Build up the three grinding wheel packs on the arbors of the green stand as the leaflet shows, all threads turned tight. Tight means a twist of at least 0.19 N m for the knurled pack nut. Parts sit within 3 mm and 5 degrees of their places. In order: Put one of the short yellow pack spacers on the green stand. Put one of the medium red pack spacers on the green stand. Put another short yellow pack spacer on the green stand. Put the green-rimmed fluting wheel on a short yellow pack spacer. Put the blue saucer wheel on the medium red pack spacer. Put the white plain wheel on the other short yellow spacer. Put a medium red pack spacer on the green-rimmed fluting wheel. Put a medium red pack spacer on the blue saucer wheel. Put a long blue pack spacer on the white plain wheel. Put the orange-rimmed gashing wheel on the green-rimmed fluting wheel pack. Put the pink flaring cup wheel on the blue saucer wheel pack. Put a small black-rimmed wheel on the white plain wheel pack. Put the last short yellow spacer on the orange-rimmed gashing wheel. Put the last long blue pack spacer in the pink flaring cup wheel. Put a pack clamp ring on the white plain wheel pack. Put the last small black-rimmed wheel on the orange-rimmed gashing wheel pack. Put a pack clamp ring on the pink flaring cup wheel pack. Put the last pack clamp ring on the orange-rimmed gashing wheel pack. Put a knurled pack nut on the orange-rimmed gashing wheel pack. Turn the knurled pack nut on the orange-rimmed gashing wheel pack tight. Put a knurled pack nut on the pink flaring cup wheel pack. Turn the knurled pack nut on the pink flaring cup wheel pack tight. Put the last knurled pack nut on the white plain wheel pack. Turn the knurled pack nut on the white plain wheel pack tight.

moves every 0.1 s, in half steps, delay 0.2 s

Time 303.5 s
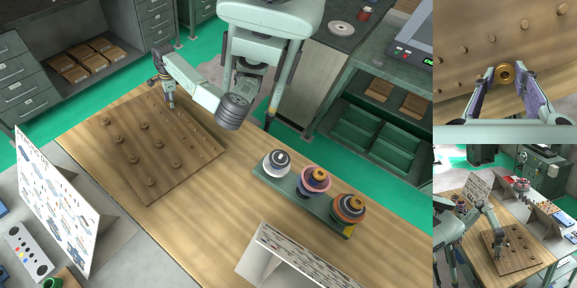C555 R458689445500600500464500593039e519635379

R552446456498468498500
R569466442500466498500
R576480435500464498500
R581486431500462498500e625498495
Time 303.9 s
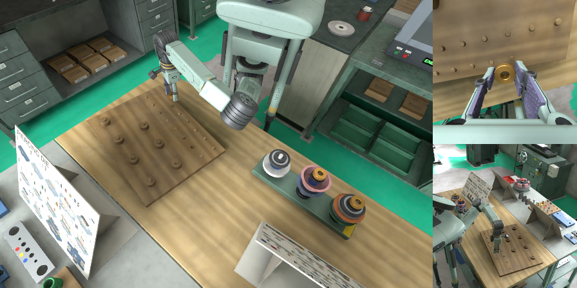C555 R463676440499600500449500586039e527633378

R581486431500464498500
R579486433498464498500
R579486433498464498500
R579486433500464498500
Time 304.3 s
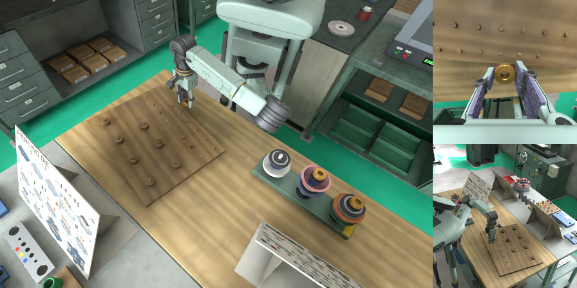C555 R483672424499600500425499567039e560634377

R583486431500464498500e615514534
R581486431500464498500e616494554
R579486431498464500500e613486568
R579484433498464500500e597494566
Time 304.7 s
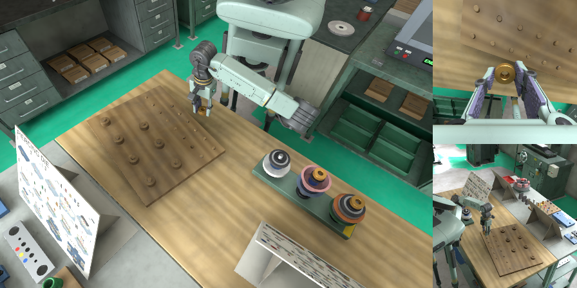C555 R497669411500600501412499547039e578637381

R579486433500464498500e584488571
R579486431500464498500e574490569
R579486433498464498500e559498559
R581486433498464500500e554484571
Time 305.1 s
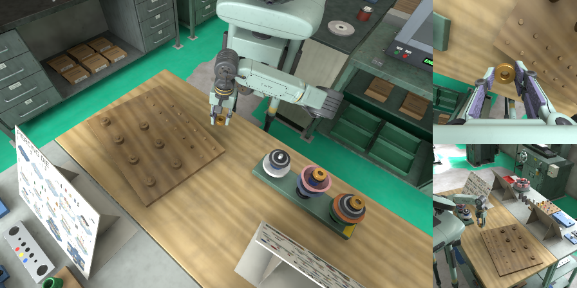C555 R515666396499600501402499522039e600635396

R580486435500464500500e546482568
R582488437498464498500
R586492438498464498500
R588494440500464500500
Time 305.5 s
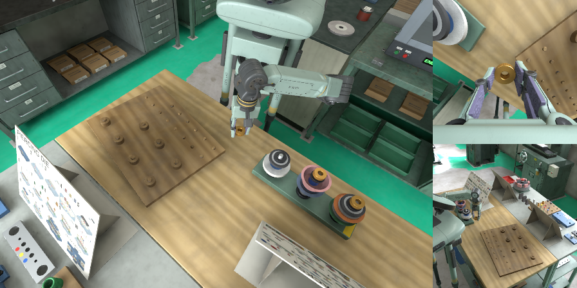C555 R532663382499600501400499495039e613633410

R589494444500466500500e522482555
R589496448498472498500e516478552
R582498455498480498500
R565500465498488498500
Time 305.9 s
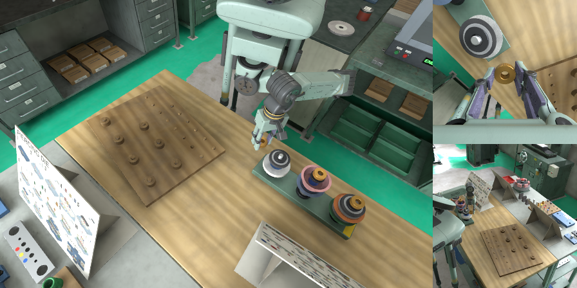C555 R551662369499600501405499468039e619633420

R545502477
R522500488
hold
hold
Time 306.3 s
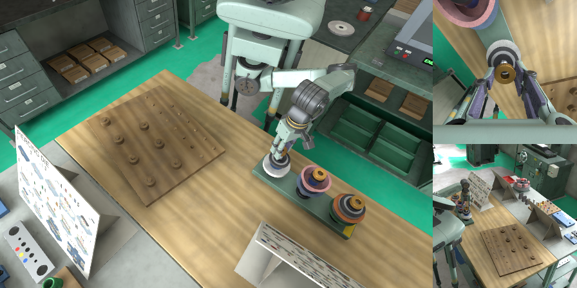C555 R565662362500600500409500459039e621633425

hold
R500508500
R500514500
R500516498
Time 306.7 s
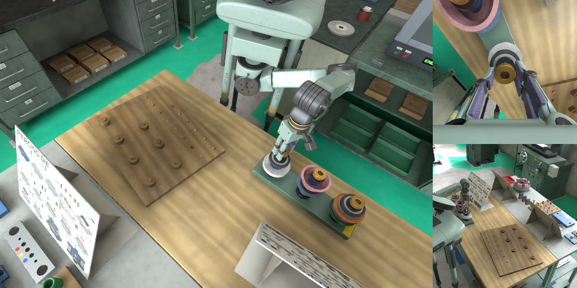C555 R566662361500600500409500459039e621633425

R500510498
hold
R500502502
hold
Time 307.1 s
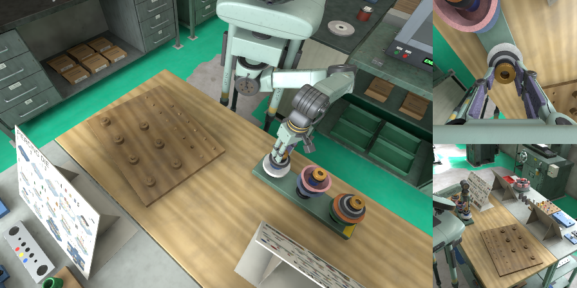C555 R566664361500600500409500459039e622635425

hold
R500502500500546500500e500498502
R498502500500592500500e500502498
R498502500500610500500e500504496
R498502500500610500500e500500500
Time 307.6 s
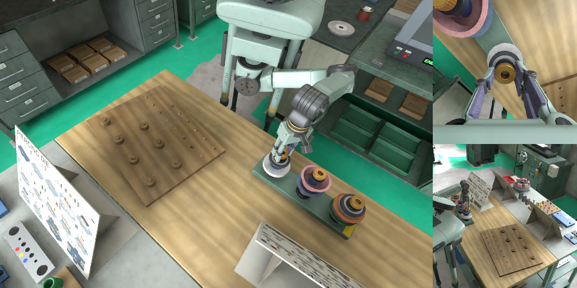C555 R566664361500600500402500481039e622634425

R498502500500610500500e500500500
R498502500500610500500e500500500
R498502500500610500500e500496502
R498502500500610500500e500502498
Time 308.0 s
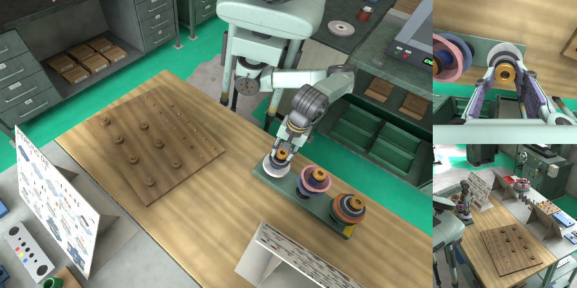C555 R566665361500600500419500559039e622635424

R498502500500610500500e500500500
R498502500500610500500e500506496
R498502500500610500500e500502498
R498502500500608500500e499492506
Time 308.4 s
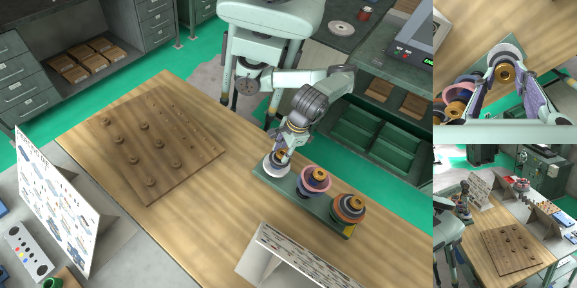C555 R565665361500600500489500599039e622635425

R498502500500610500500e500498502
R498502500500612500500e502504500
R498502502500612500500e502502500
R498502502500610500500e502506498
